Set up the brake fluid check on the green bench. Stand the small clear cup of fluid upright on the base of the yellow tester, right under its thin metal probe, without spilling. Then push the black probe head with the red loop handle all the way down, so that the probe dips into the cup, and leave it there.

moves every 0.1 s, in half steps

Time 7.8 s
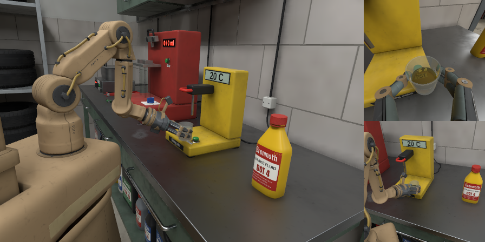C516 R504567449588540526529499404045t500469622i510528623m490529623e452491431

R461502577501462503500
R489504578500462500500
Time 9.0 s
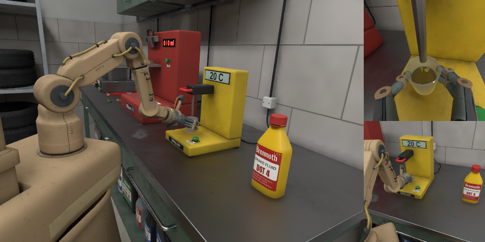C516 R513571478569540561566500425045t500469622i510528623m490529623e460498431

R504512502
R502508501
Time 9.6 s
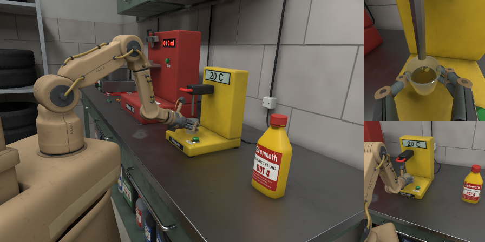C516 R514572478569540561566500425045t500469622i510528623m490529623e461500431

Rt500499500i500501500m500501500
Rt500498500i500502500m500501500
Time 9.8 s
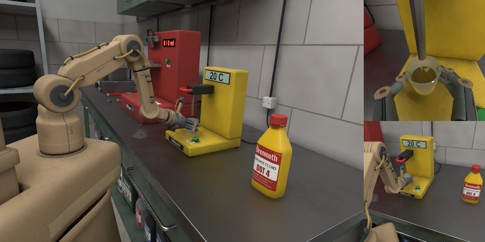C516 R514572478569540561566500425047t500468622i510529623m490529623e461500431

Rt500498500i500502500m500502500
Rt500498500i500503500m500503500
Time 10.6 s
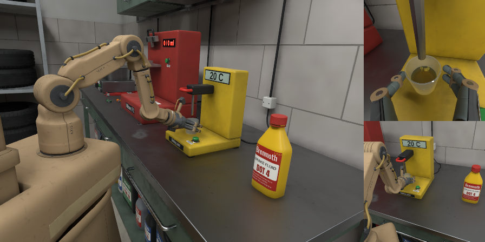C516 R514572478569540561566500425067t500459622i510540623m490540623e461500431

R493500492
R479496479
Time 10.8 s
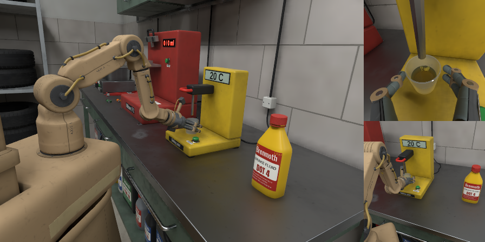C516 R513573478569540561566500425067t500459622i510540623m490541623e460500431

R461492465t500506500i500495500m500495500
R445492451
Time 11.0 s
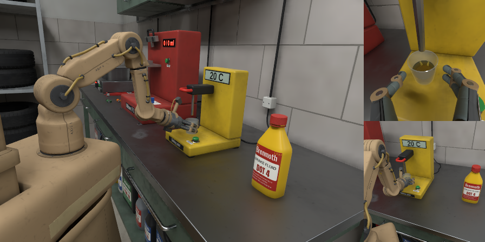C516 R509572474569540561566500425066t500460622i510540623m490540623e459497430

R437480445496498505500i500495500m500495500
R437464450488498512500i500495500m500495500
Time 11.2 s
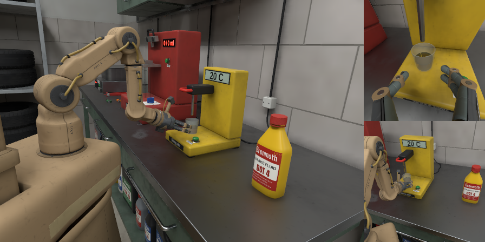C516 R502570468568542560567500426058t500464622i510536623m490536623e457493428

R451452463483498519500t500503500i500495500m500495500
R469448482481498522500t500504500i500495500m500495500
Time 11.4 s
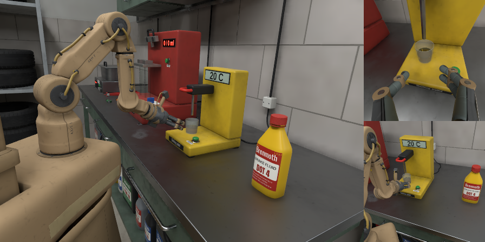C516 R496565463564550558567500426054t500465622i510533623m490534623e451484423

R483446494479498523500t500505500i500495500m500495500
R491446505478498525500t500505500i500495500m500495500
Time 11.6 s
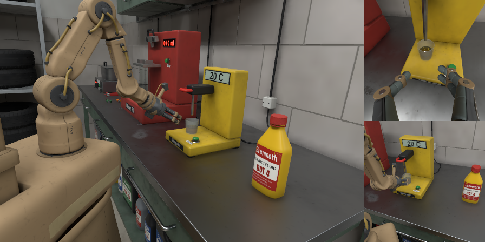C516 R493559462559560554568500426049t500468622i510531623m490531623e443477416

R497446507479498523500t500505500i500495500m500495500
R498446510479496521500t500505500i500495500m500495500
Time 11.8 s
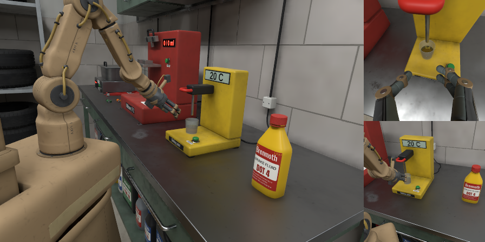C516 R493553463553569549568500427043t500471622i510528623m490528623e437474411

R498442510479496523500t500505500i500495500m500495500
R499432513479498523500t500505500i500495500m500495500
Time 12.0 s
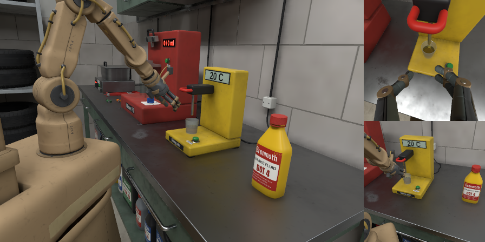C516 R492547464546577545570500428037t500474622i510525623m490525623e435473409

R504420515479498521500t500505500i500495500m500495500
R509412519480498520500t500505500i500495500m500495500
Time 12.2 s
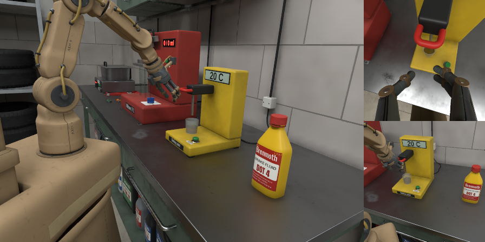C516 R492538465540583539570499429031t500477622i510522623m490523623e434473408

R521422527484498517500t500505500i500495500m500495500
R542444534489500515500t500505500i500495500m500495500
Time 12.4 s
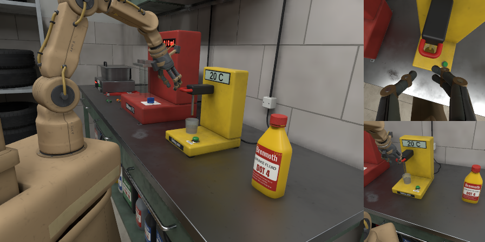C516 R493530467536587534571499429027t500479622i510520623m490520623e437474412

R551474534493504510500t500505500i500495500m500495500
R545498527496504505500t500505500i500495500m500495500
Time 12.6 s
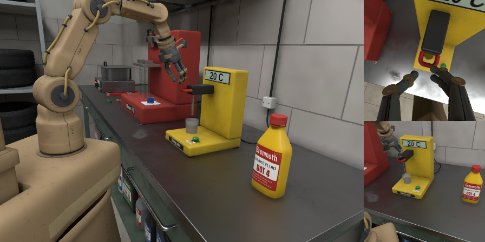C516 R499525471531590530570500429020t500483622i510516623m490517623e444478417

R529508518t500505500i500495500m500495500
R514506508t500505500i500495500m500495500
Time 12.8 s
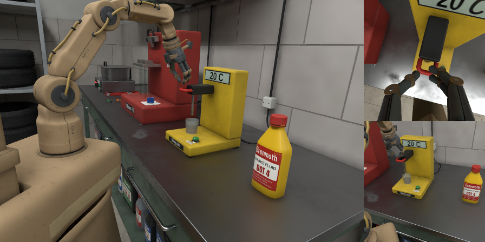C516 R502526473531591529569499428015t500485622i510514623m490515623e447481420

Rt500505500i500495500m500495500
R502500501t500505500i500495500m500495500
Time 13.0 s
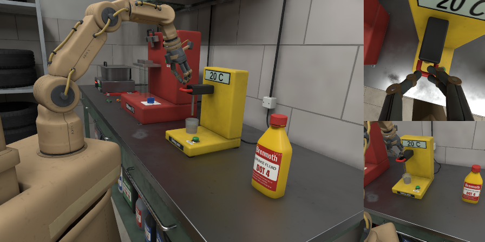C516 R503526474531591529569499428008t500489622i510511623m490511623e447481421

Rt500505500i500495500m500495500
Rt500505500i500495500m500495500
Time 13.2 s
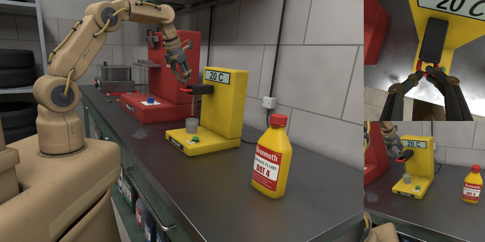C516 R503526474531591529569499428002t500491622i510508623m490508623e447481421

Rt500505500i500495500m500495500
Rt500502499i500498499m500498499
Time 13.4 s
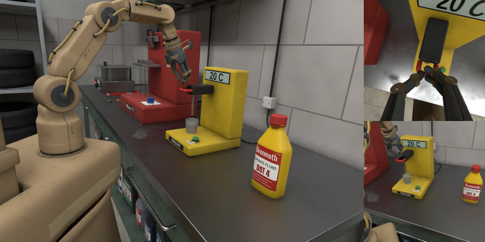C516 R503526474531590529569499428000t500494622i510505623m490506623e447481421

R502500501t500506497i500495498m500495498
Rt500509496i500493497m500493497
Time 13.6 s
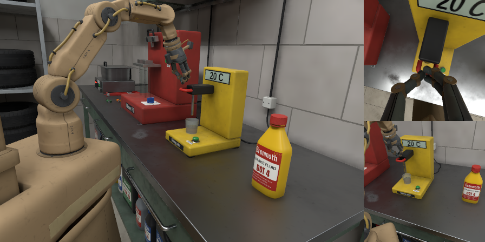C516 R503526474531590529569500428000t500496622i510504623m490504623e447481421

Rt500510496i500492497m500492497
Rt500502499i500498499m500498499
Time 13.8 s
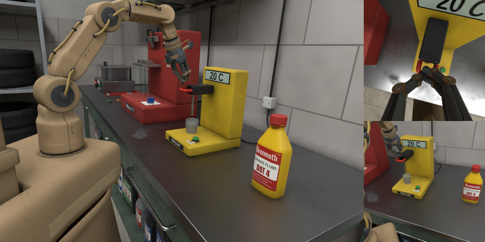C516 R503526474531591529569500428000t500498621i510503622m490503622e447481421

Rt500501500i500499500m500499500
R502502501
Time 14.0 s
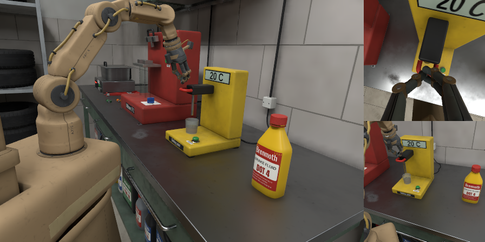C516 R503526474531590529569500428000t500497622i510503623m490503622e447481421

R502512501t500502499
R503522499501502503500i500498499
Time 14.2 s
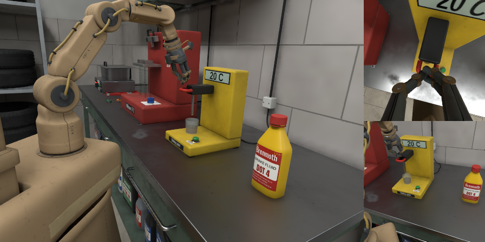C516 R503527474531591529569500428000t500497622i510504623m490504623e447481421

R503526499m500498499
R502530501
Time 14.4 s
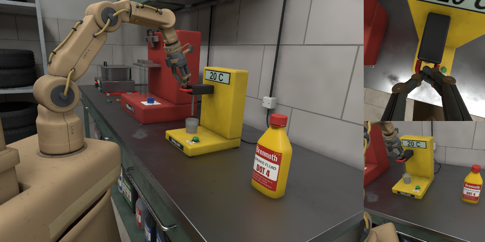C516 R503530474530591529569501427000t500497622i510503623m490503623e447481420

R500534500i500498499
R502540501
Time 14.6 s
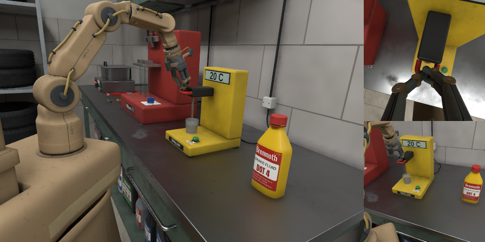C516 R503533473530591529569501427000t500497622i510503623m490503622e447481420

R502546501
R504550502
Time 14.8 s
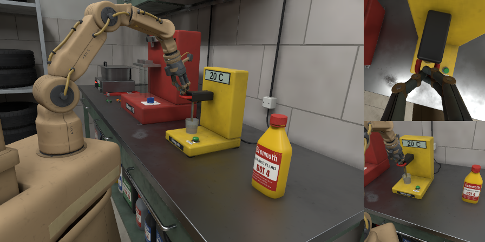C516 R503538473530591529569501427000t500496622i510503623m490503622e447481421

R504544502
R504534502t500503499
